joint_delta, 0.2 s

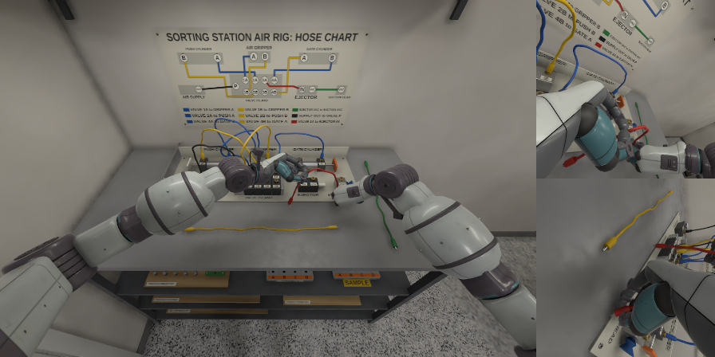R joints 23 44 -20 110 54 -66 -77, 643 -298 36, 60 -25 -76, 3 96 -29, 0, tips 20 48 152, 34 73 155, 8 60 152. L joints 52 35 -61 106 60 -30 80, 630 -132 170, -19 -92 -34, -98 14 17, 0, tips 24 -47 134, 28 -65 136, 9 -56 79. Torso joints 563. Base. Head 0 45. Camera 117 0 665, 71 0 -71, 0 -100 0

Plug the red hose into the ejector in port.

R501500500501500499501500t504520493i497485495m500496497 L500500500500500500500501t504477485i505522484m500500500 B500500500
